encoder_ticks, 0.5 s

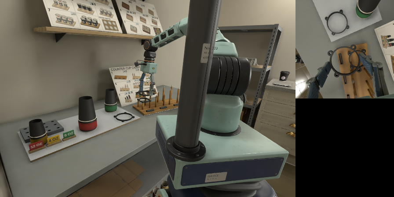R joints 18 57 50 75 -38 67 -86, 608 122 156, -5 8 -100, 88 48 0, 93. Torso joints 393. Camera -369 276 445, 93 -16 -33, -16 -99 4
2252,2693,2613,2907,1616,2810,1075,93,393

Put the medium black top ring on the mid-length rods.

2233,2811,2577,2618,1614,2926,940,80,393
